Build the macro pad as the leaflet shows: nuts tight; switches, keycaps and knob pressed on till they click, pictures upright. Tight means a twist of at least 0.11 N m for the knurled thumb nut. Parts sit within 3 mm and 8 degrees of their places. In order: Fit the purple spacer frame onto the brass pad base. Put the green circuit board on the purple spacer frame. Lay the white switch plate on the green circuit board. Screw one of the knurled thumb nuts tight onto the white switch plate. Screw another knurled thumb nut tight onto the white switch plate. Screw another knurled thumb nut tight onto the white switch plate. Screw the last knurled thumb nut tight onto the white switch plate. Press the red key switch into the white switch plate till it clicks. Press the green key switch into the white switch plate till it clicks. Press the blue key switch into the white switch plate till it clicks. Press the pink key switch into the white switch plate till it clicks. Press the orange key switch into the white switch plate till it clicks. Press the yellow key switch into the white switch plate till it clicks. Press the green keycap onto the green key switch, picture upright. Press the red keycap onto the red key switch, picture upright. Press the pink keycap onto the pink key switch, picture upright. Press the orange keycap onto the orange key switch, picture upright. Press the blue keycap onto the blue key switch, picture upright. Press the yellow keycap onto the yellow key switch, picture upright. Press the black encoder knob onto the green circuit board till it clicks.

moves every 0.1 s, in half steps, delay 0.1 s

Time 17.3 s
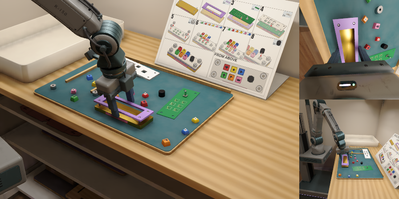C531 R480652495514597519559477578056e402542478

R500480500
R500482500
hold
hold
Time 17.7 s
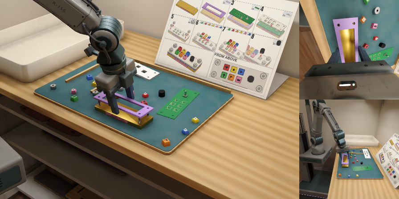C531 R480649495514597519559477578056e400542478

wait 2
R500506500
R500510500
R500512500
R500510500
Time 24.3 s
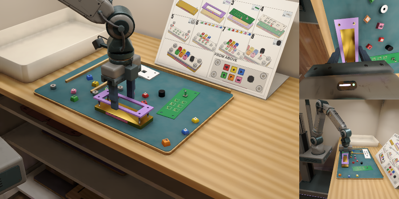C531 R480647494501600500560500580057e405544483

R500502500
R500504500
R500508500
R500512500
R500512500
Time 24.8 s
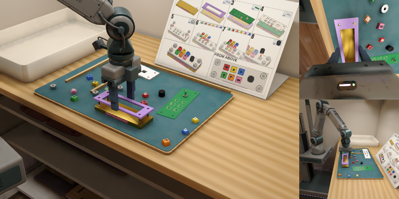C531 R480648494501600500560500580057e405544483

R500512500
R500512500
R500512500
R500512500
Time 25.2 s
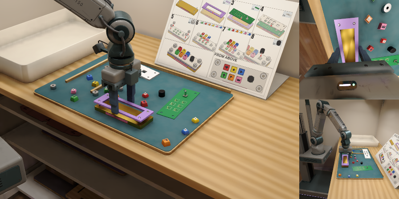C531 R480651494501600500560500580057e406544484

R500512500
R500512500
R500512500
R500508500
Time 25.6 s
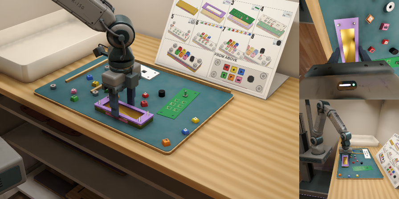C531 R480653494501600500560500580057e408545484

R500500500
hold
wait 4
R500500500500500500517
hold
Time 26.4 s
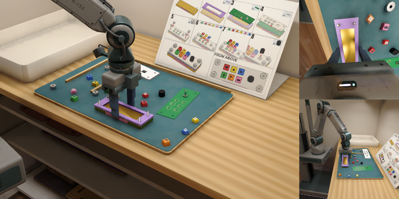C531 R480654494501600500560500580060e408545484

hold
R503488501
R510474506
R538470522500496500500
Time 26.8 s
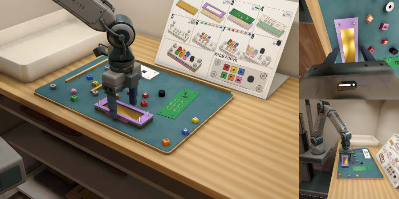C531 R480652495501600500560500580074e408545484

R574476543500494500500
R603488560500492500500
R616496567500492500500
R618500567500492500500
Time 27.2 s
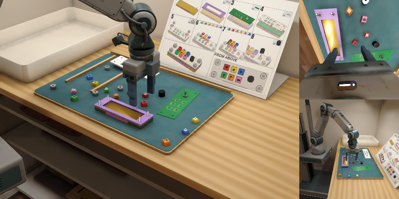C531 R496648503500600500556500583074e416549488

R618502567502492499500
R605502561502494499500
R589502552502494499500
R560506535
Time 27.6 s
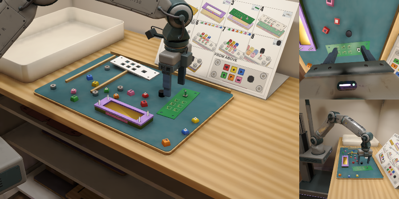C531 R518648516500600500552500585074e434564496

R534510519
R516510507
R508506505
R504504502
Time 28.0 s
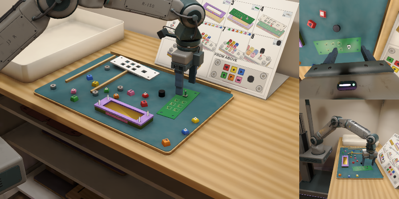C531 R525650520500600500551500586074e441573498

hold
hold
hold
R499498498500498500460
R500498500500498500460
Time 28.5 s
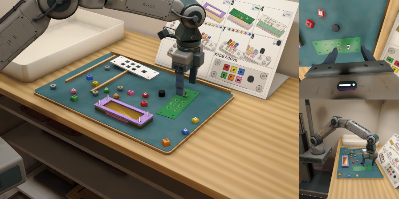C531 R525650520500600500551499586074e442574499

R500500500500500500460
R500500500500500500485
hold
hold
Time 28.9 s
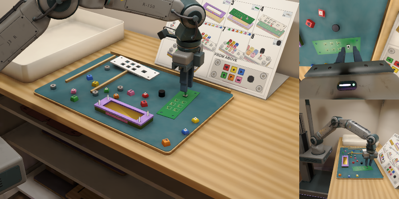C531 R525650520500600500551499586023e442574499

R500504500
R496516498
R495526496498502501500
R496526498
R500522500
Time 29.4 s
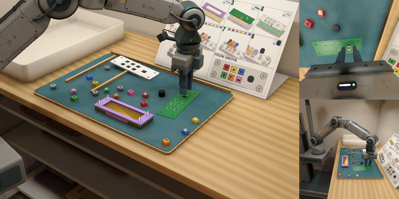C531 R525652519500600500551500586023e442574499

R500514500
R500510500
hold
hold
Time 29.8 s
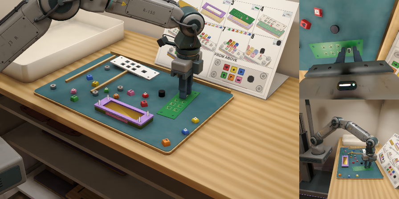C531 R525656519500600500551500586023e442575499

hold
R500500500500500500484
hold
hold
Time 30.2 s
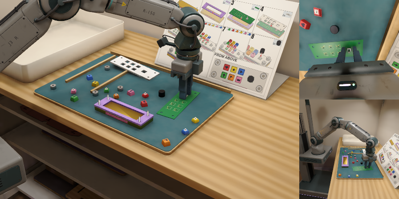C531 R525656519500600500551500586011e442575499

hold
R499494498500500500495
R498482497500504500500
R489464490500514500500
R471446475500538500500
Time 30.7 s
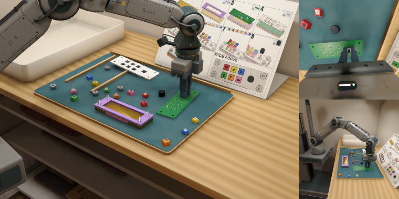C531 R525655519500600500552500585011e442574499

R450440458500564500500
R432450443500588500500
R422470434500600500500
R419486429500606500500
